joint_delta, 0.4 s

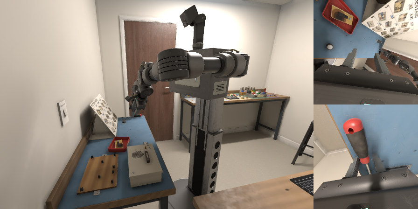R joints 51 92 -112 98 -18 -10 110, 237 -649 15, 19 -6 -98, 32 95 0, 40. L joints 91 4 -103 108 -37 -13 -1, 417 -157 250, 4 -66 -75, -15 -75 65, 52. Torso joints 886. Base. Camera 762 637 518, -52 -81 -27, -84 54 0

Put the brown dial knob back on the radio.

R513529525528462497496500 L497482476511486452486496 B500500500
